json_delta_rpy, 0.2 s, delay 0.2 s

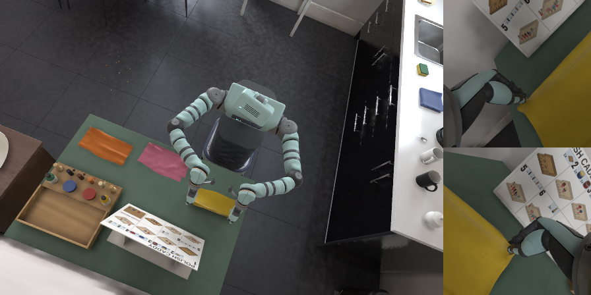R 739 -109 854, 0 0 -100, 100 1 0, 0, tips 13 32 105, 18 40 105, 2 38 105. L 737 104 854, 0 0 -100, -100 -1 0, 0, tips 13 -36 105, 19 -41 105, 7 -42 106. Base. Camera 1077 -87 2214, -45 1 -89, -35 92 19

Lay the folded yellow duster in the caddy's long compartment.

{"right": {"position": {"x": -4.3, "y": -0.2, "z": 8.2}}, "left": {"position": {"x": -5.4, "y": 0.6, "z": 8.1}, "rotation": {"roll": 0.0, "pitch": -0.4, "yaw": 0.0}}}
